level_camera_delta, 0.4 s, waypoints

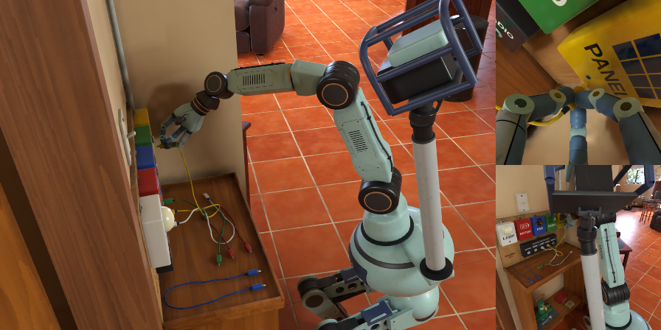R -293 749 1282, -73 68 -8, -44 -37 82, 5, tips 0 -13 146, 4 2 144, -12 7 146. Base. Camera 966, -3 55 83, 100 5 0

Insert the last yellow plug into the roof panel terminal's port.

R492500497500495501495t499514492i499500500m515485488
